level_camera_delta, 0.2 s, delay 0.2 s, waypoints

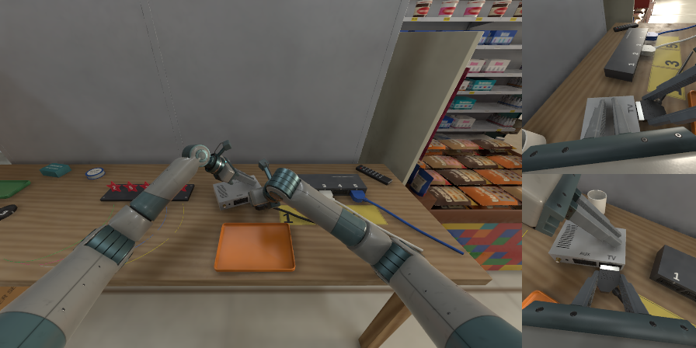R -4 520 570, -24 77 60, 93 0 37, 47. L -38 494 662, 66 66 36, 47 1 -88, 15. Camera 554, 0 57 82, 100 0 0

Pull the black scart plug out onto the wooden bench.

R504501490500500501490 L499526499497500503499
